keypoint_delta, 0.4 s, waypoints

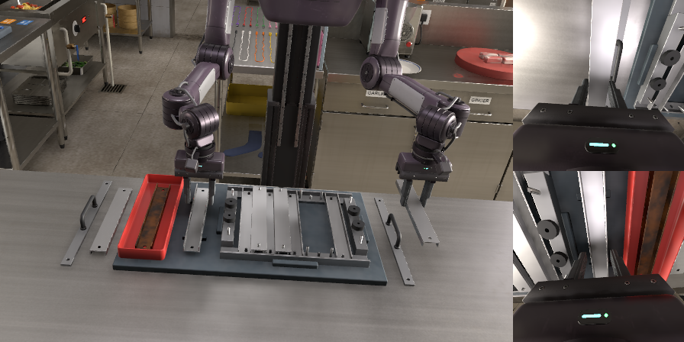R -93 677 961, 0 100 0, -100 0 1, 44. L 422 646 954, 0 100 0, -100 0 1, 35. Base. Camera 739, 3 52 85, 100 -7 0

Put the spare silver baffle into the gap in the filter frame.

R499522499500501500500501500 L500500500535499500465499500 B500500500
